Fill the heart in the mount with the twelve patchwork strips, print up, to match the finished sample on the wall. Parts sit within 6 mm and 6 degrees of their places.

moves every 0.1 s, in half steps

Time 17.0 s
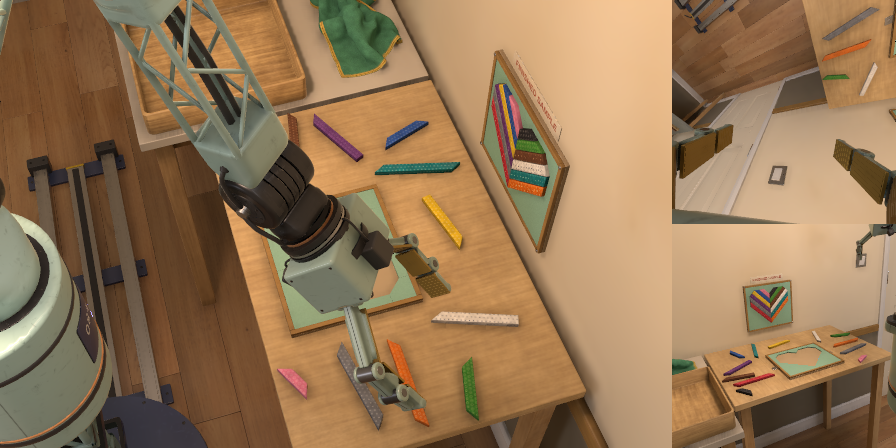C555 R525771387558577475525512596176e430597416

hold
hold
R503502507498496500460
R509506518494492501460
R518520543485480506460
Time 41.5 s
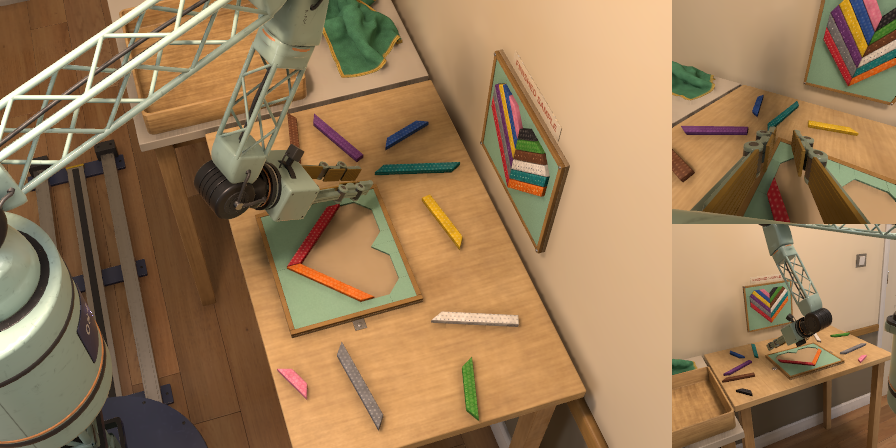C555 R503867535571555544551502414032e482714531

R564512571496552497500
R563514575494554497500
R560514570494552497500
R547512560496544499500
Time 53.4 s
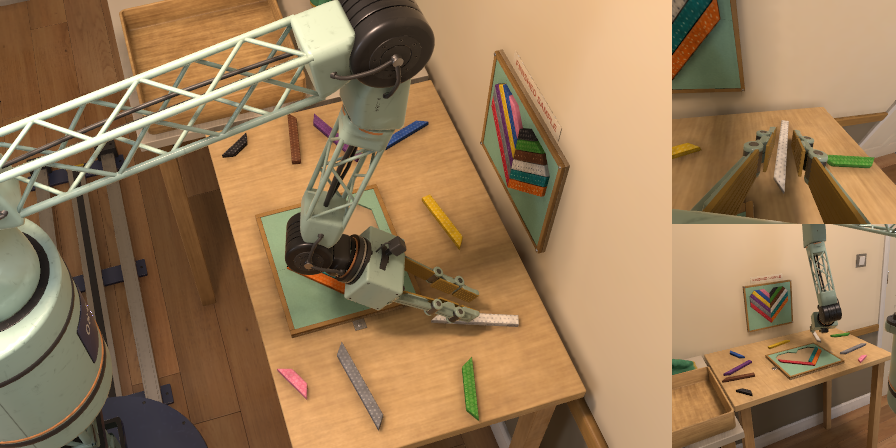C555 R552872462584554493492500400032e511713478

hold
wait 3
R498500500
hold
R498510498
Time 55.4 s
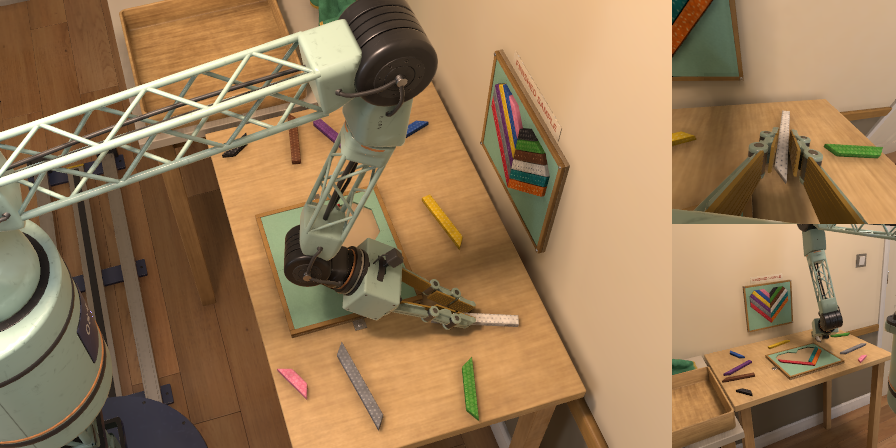C555 R551880462585553494492501400020e513722478

hold
hold
R500496500
R500486500
R493472503
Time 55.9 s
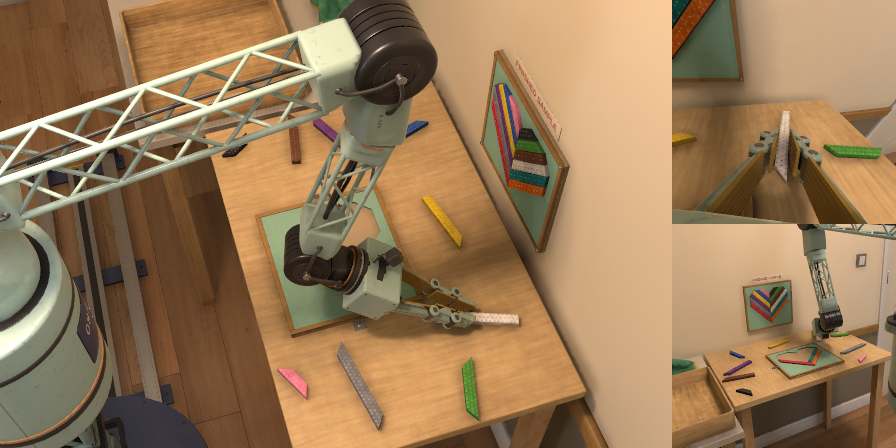C555 R551879462585553494492501400019e513721478

R482460509500504502500
R462456521500508502500
R438458533498514502500
R421464542498520502500
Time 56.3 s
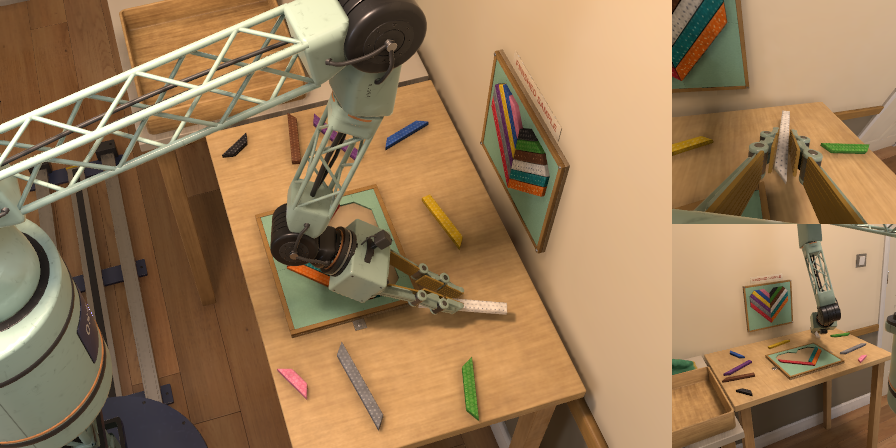C555 R543870466583555491489501401019e507712488

R412476547498522502500
R408488548498522502500
R408494547497524504500
R406498548497524504500
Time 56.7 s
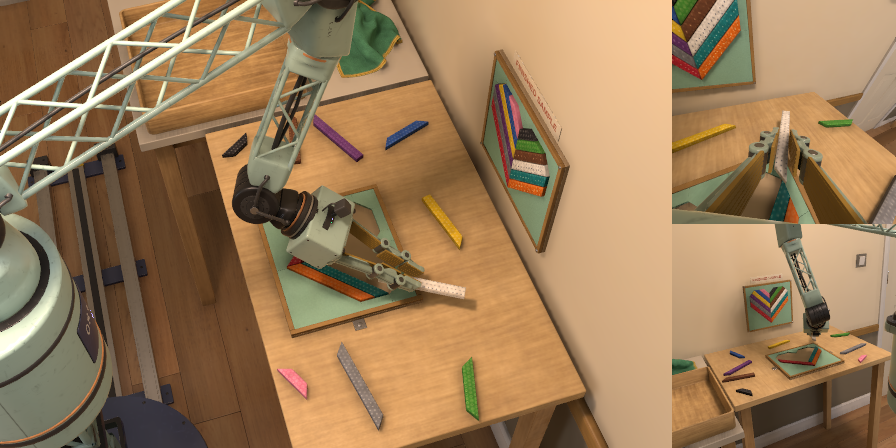C555 R524866476580556480475502403019e491708517

R403504552497524506500
R403510552497524506500
R406512548497522506500
R414514543499520506500
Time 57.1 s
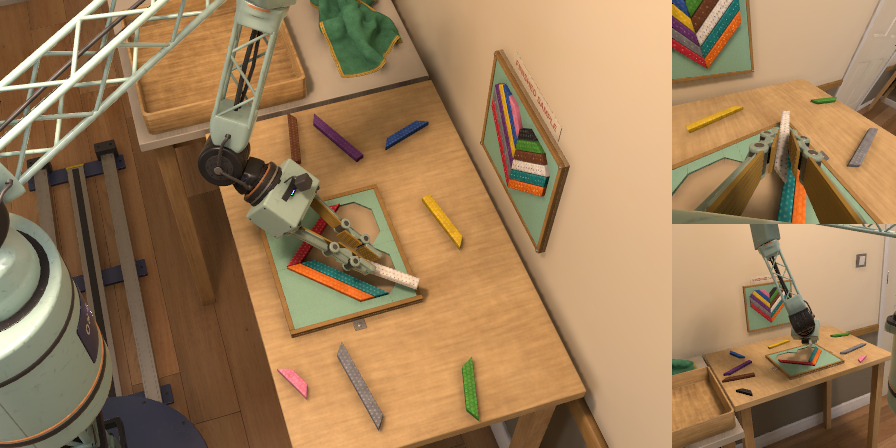C555 R503868487575558468461500408019e468708544

R432512536501516504500
R452508525501512504500
R472504514499508504500
R489502506
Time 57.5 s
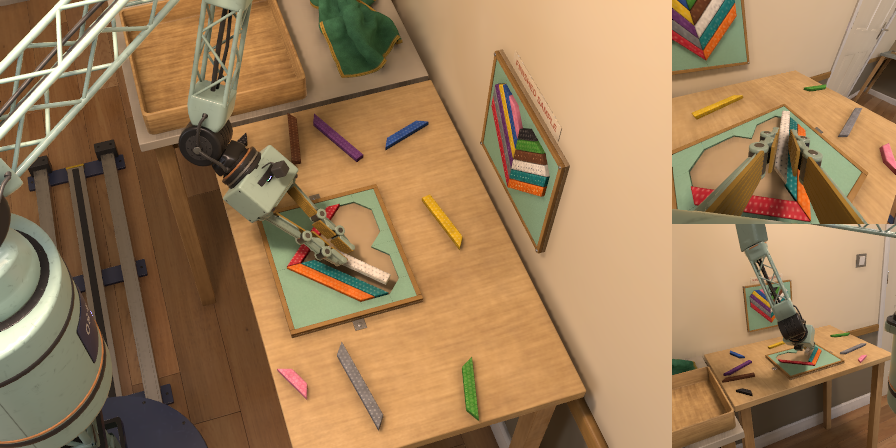C555 R492869492571559462453500412019e454708555

hold
R500500500
hold
hold
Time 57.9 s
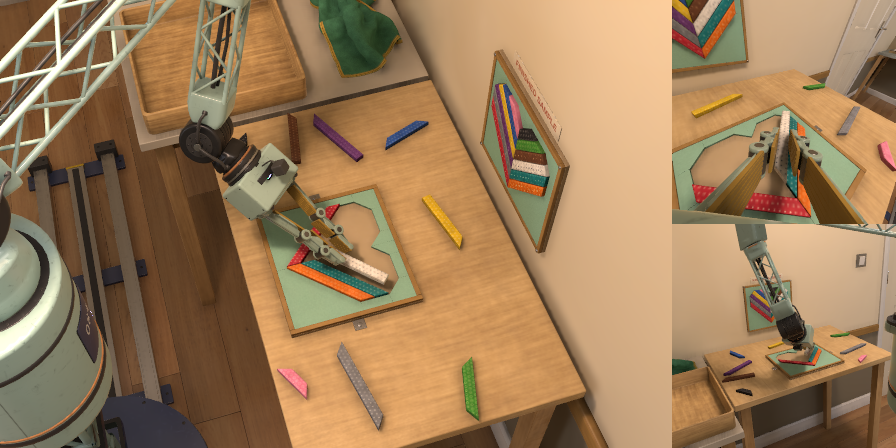C555 R492869493570560461452499412019e454707555

hold
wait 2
R502506498502500500500
R505512497504502503500
R505516497
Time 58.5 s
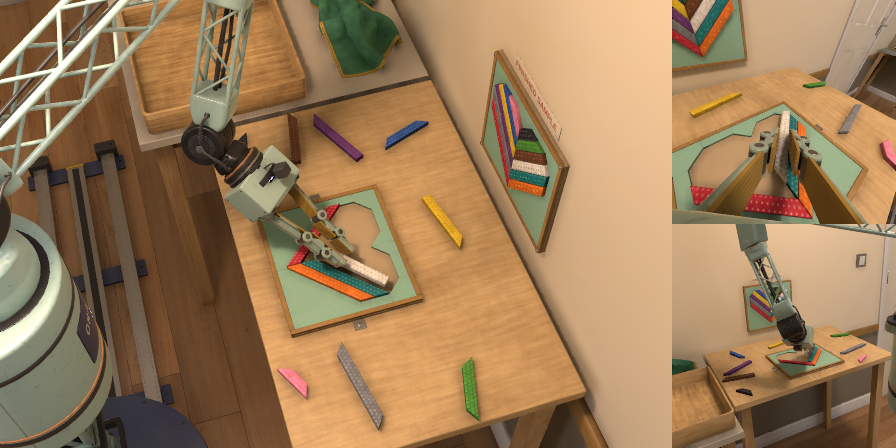C555 R492871492570561461451500413019e455708554

R500516500
R500514500502498500500
R500512500
R501506496
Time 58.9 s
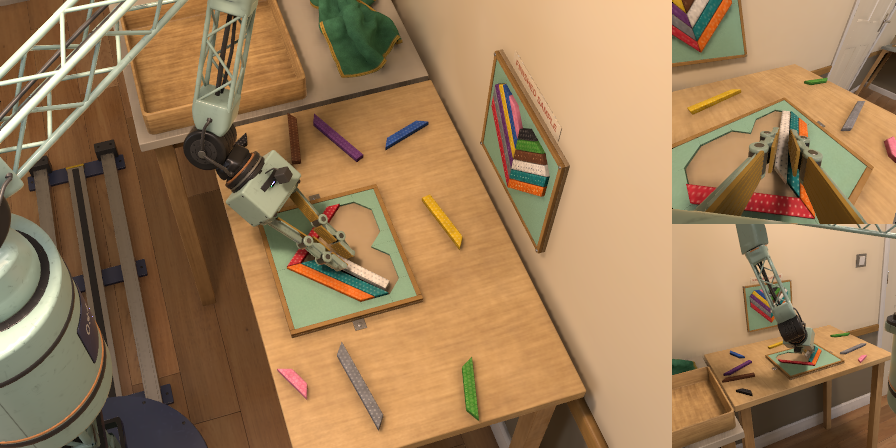C555 R492874492570561462452501412019e456710554

R501502496
R499504496499500496500
R496508497495500493500
R496508499495500493500
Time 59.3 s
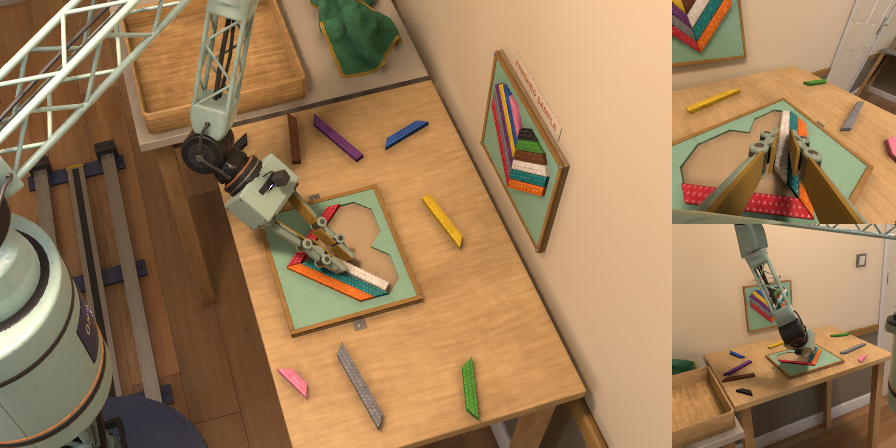C555 R492875492571559462452501412019e456714555

hold
hold
hold
R500500498500502500512
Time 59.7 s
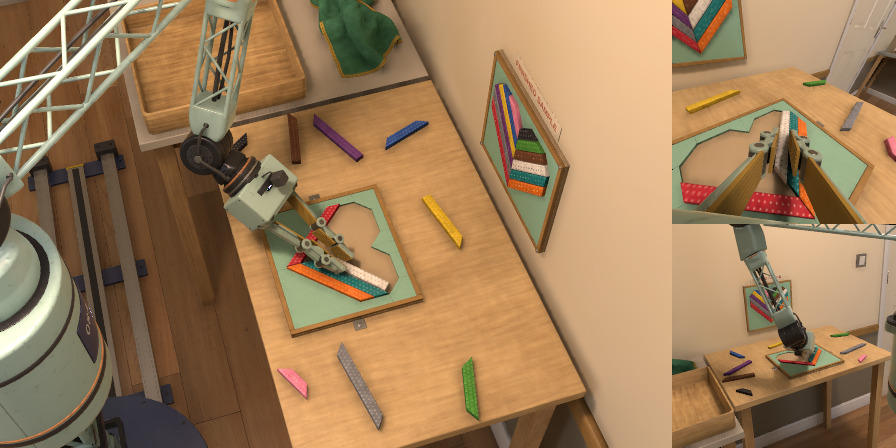C555 R492876492572558461452501412019e455716556

hold
hold
hold
hold
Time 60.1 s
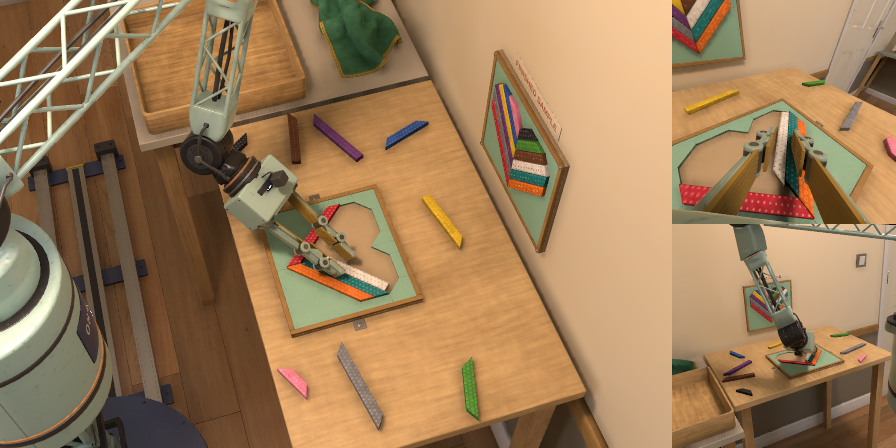C555 R492876491572558461451501413032e455716556

hold
R500496500
R500488500
R501476494500502500500
R503466482500506500500
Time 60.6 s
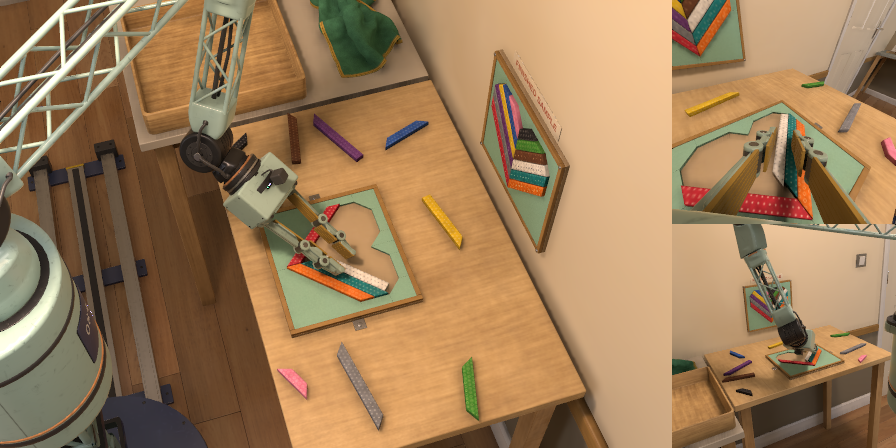C555 R492873491571557460451501413032e455713556

R504464458500514502500
R507466430500522502500
R510474410500530500500
R510488398500534502500
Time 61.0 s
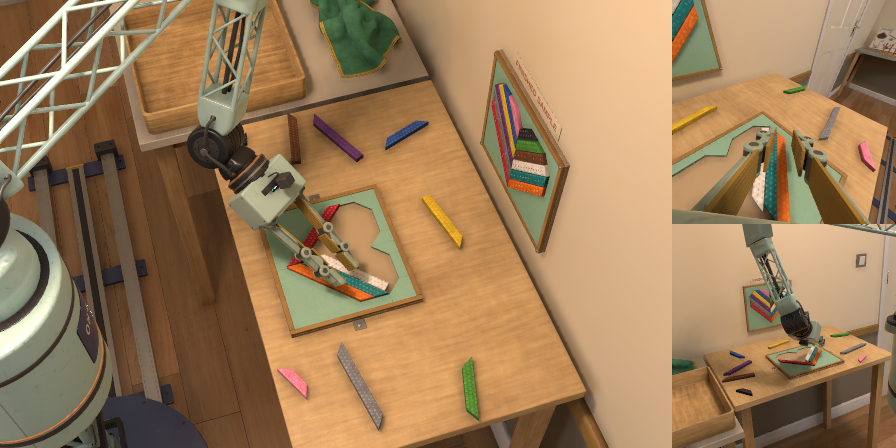C555 R493866477564559451439501421032e463704547

R510498394500536502500
R510508392500538502500
R510516396500536500500
R509522400500534502500
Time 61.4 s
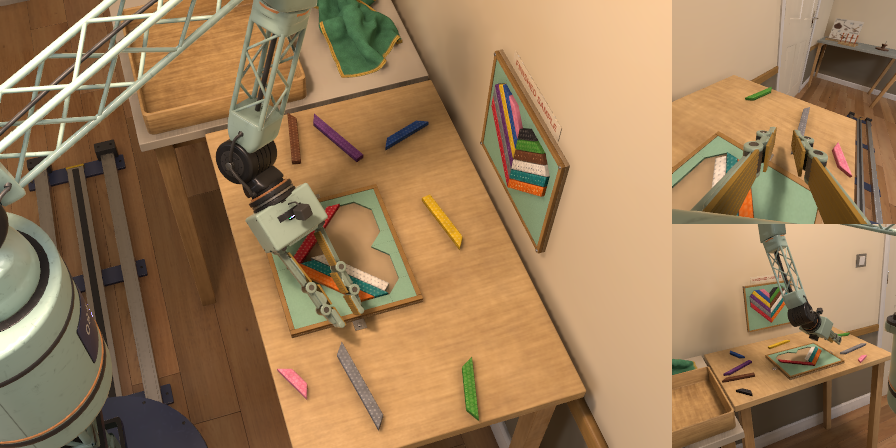C555 R495867454549560436420501440032e480703530

R507522414500530502500
R504518432500524500500
R503512456498516500500
R502506476498508500500
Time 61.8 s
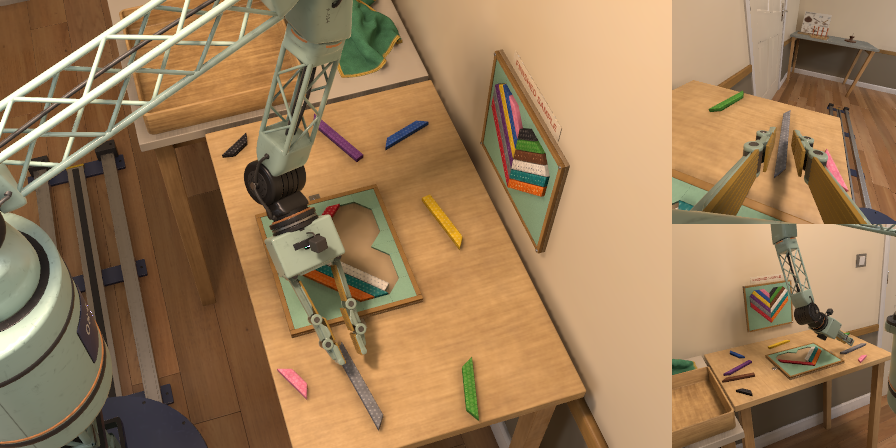C555 R496871439536560429410500455032e491706516

R501502492
R500500498500500500500
hold
hold
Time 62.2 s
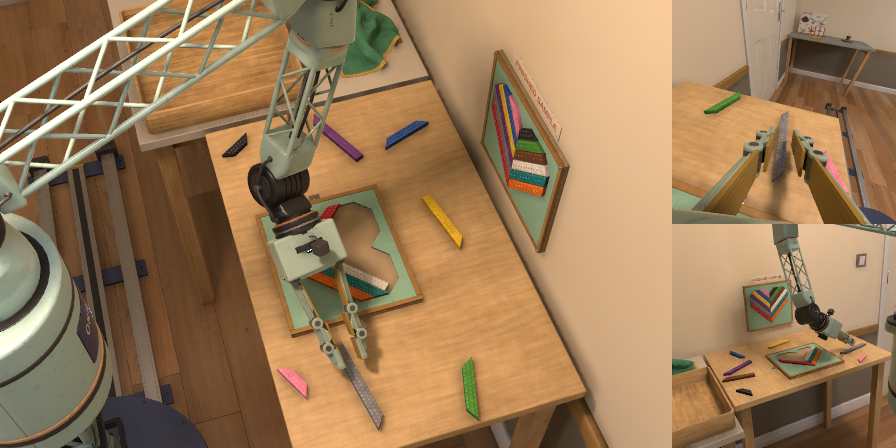C555 R496871438535560428410500456032e492706515

hold
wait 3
R500510498
R503520496
R505528495
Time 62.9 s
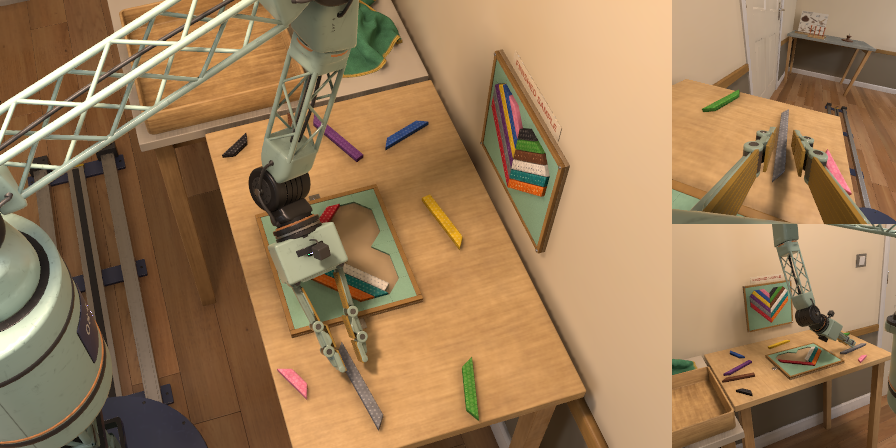C555 R497874437535560428410500456032e492709515

R505528495
R503522496
R500516498
R500508500
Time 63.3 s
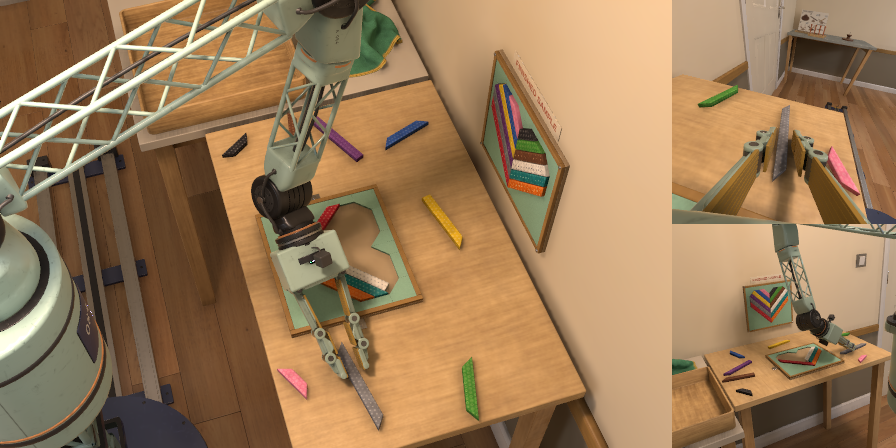C555 R497879436535560428410500456032e494714514

hold
hold
R500500500
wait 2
R500500500500500500468
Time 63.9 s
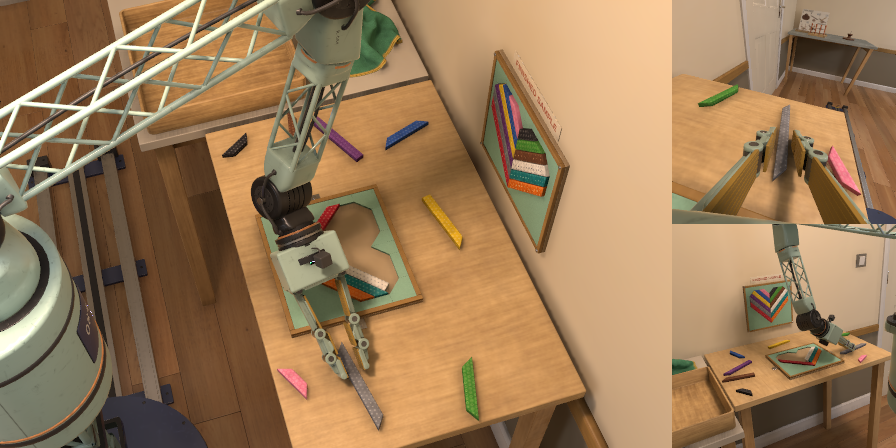C555 R497879436535560428410500456032e494714514

hold
hold
hold
hold
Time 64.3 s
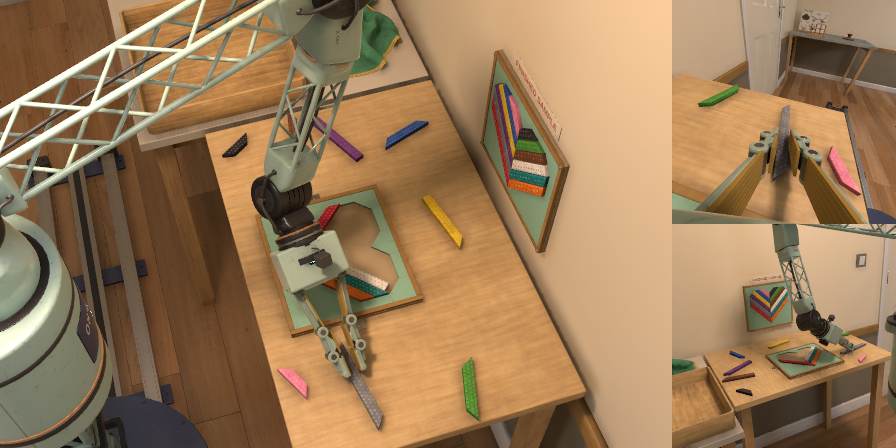C555 R497879436535560428410500456020e494714514

R500490500
R502478502500498500500
R510466512500492500500
R520460527500482500500
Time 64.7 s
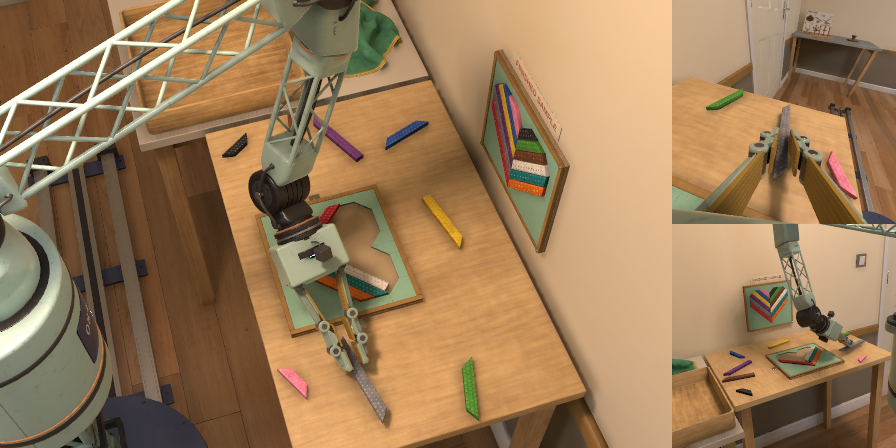C555 R499874438538560430412500452019e493710514

R538460552500466500500
R551466575500450500500
R553476587500440500500
R550486593502434498500
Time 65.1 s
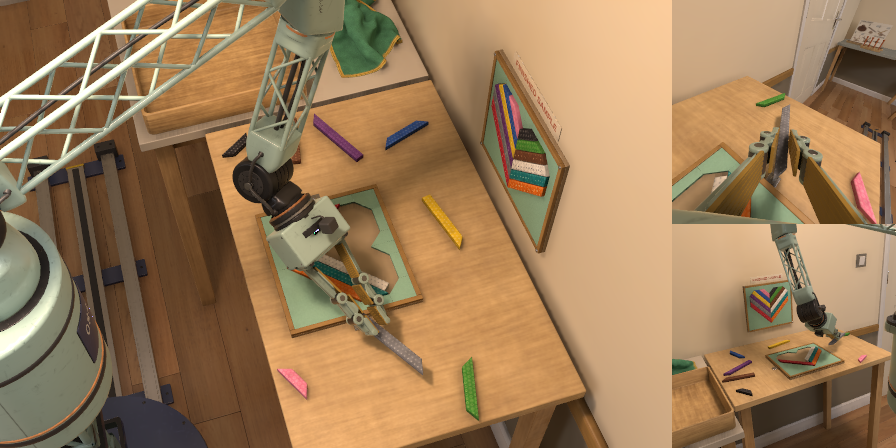C555 R509867454560561448435498424019e488702518

R538490593502430498500
R527494587504428501500
R514496583504428501500
R504498580506428501500
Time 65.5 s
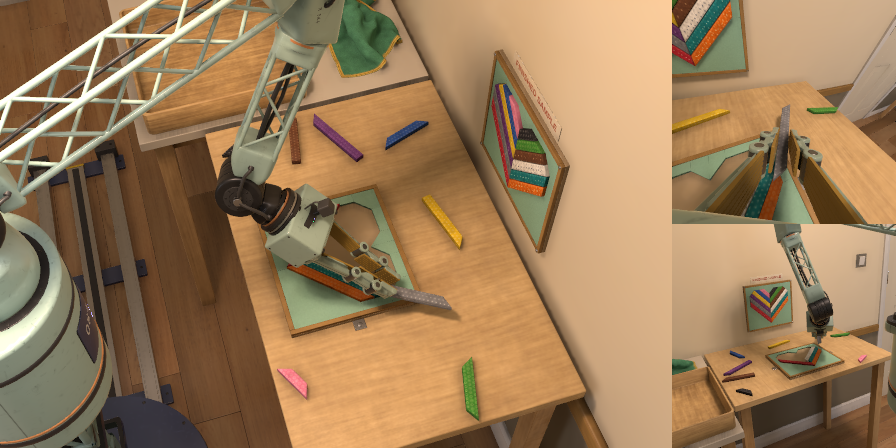C555 R514865473576563483480497402019e490704516

R490500577506428501500
R479504572506426501500
R466508566506426501500
R454510562506426503500
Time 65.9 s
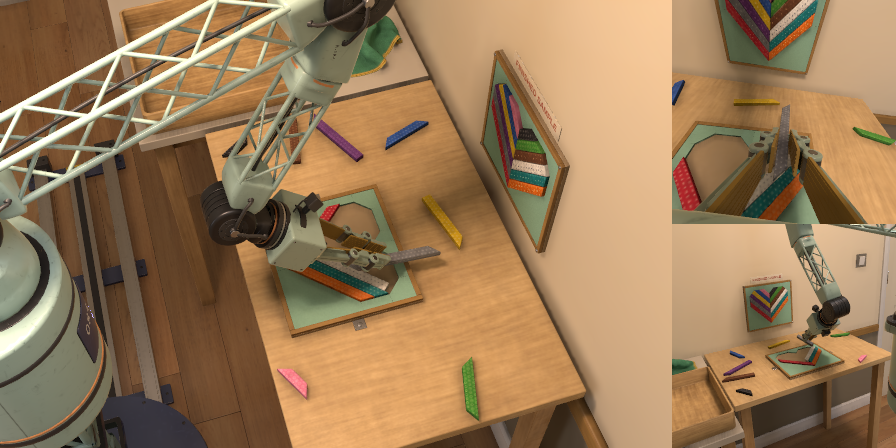C555 R509866489574564520529496404019e500710503

R443510558508424503500
R431512552507424505500
R422512547507426505500
R417510542507430507500
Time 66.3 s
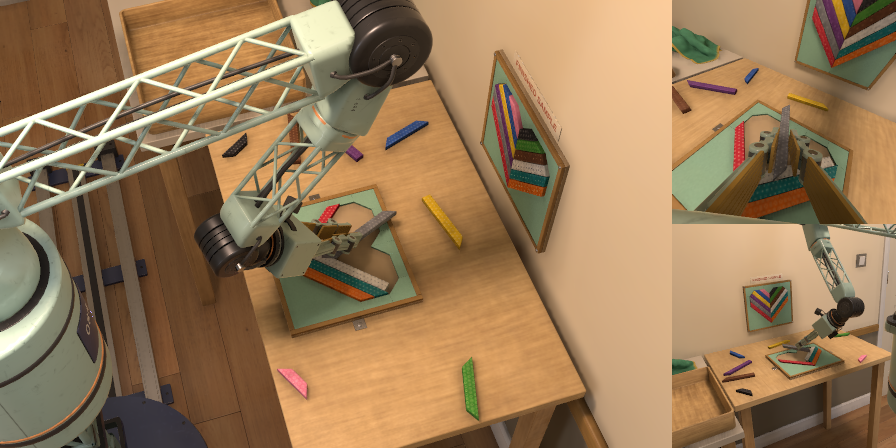C555 R494868500555565552571496429019e511716481

R425510529505442507500
R440508521505454507500
R462504512503470507500
R481502503501484504500
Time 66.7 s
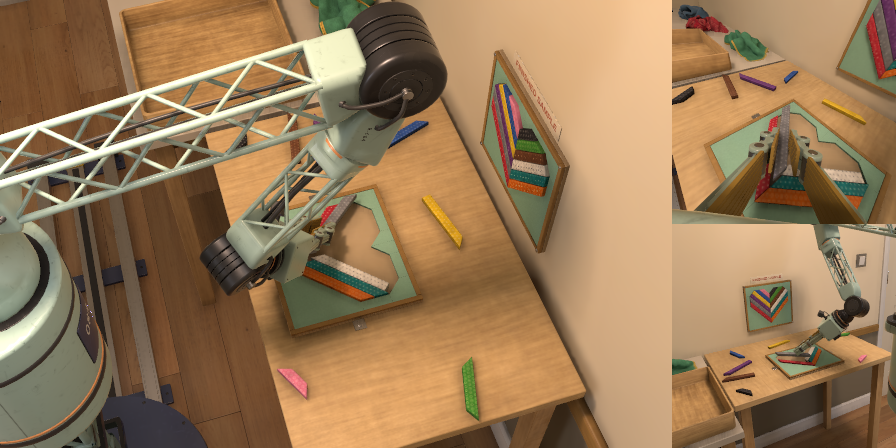C555 R483869505538566565587499450019e515716466

R494502499
hold
hold
hold
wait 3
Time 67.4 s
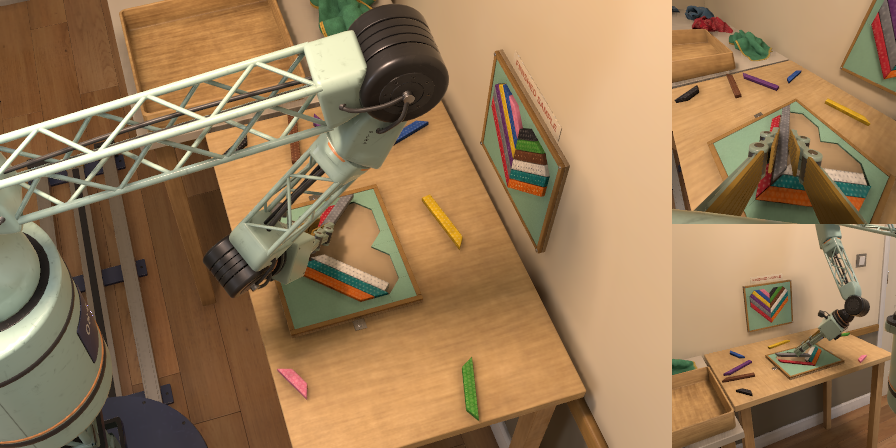C555 R483869505537566566588500452019e516715464

R498510498
R497518495502498500500
R497520495
R498518498
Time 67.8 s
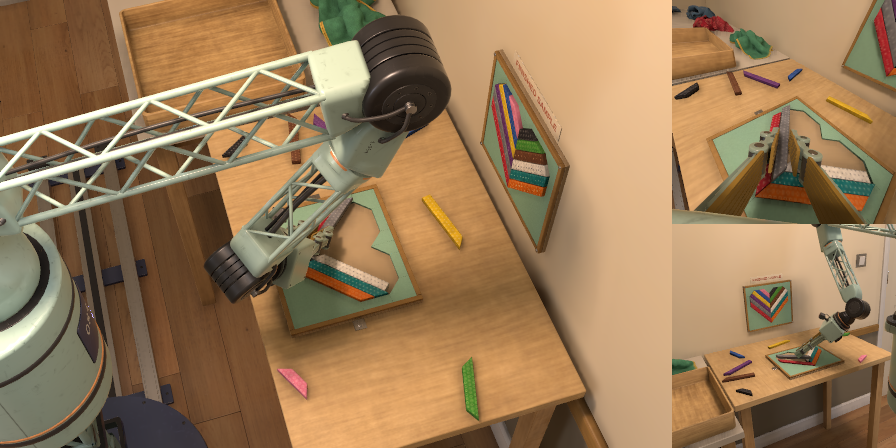C555 R482872504536565567588500453019e517719462

R498514500
R500512502
R499506504
R501504506
